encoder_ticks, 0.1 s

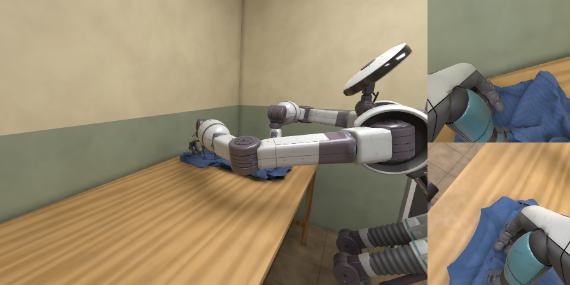R joints 125 37 -83 124 93 -87 -1, 539 -35 83, -1 -47 -88, 2 88 -47, 42, tips 21 30 153, 30 91 156, 6 93 156. L joints 116 31 -76 72 71 -52 49, 1002 72 65, 0 -42 -91, -100 1 0, 29, tips 21 -33 153, 30 -82 155, 6 -82 154. Torso joints 283. Base. Camera 206 1107 454, 54 -81 -24, -83 -56 0
3472,2467,1104,3460,3106,1059,2035,42,21,30,153,30,91,156,6,93,156,3368,2406,1181,2862,2857,1453,2605,29,21,-33,153,30,-82,155,6,-82,154,283,0,0,2048

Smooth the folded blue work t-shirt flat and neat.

3467,2479,1124,3464,3115,1080,2027,36,21,30,153,30,86,155,6,86,155,3393,2413,1171,2882,2838,1411,2612,29,21,-33,153,30,-82,155,6,-82,154,283,0,0,2048
